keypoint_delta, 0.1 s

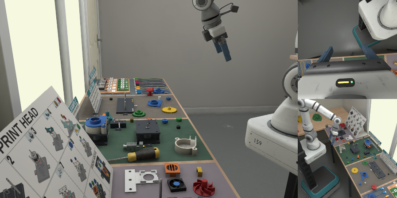R 290 126 970, 44 88 17, 6 16 -98, 95. Camera 1244, 0 31 95, 100 -1 0

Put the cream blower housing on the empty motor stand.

R496492457444526489430518488
